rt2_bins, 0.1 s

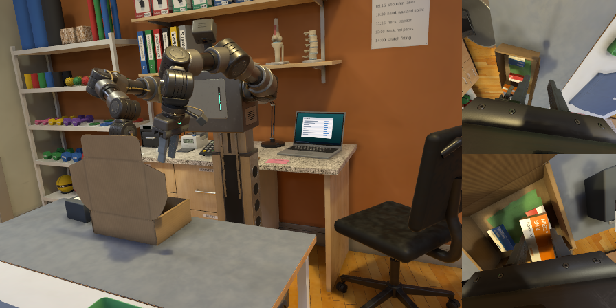R 584 -82 128, 10 -2 -100, -19 -98 0, 44. L 701 206 297, 0 -31 -95, 100 0 0, 36. Base. Camera 1538 858 546, -86 -46 -24, -45 89 -7

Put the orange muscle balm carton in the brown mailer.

0 129 143 123 127 128 138 162 128 128 128 128 128 128 171 128 128 128
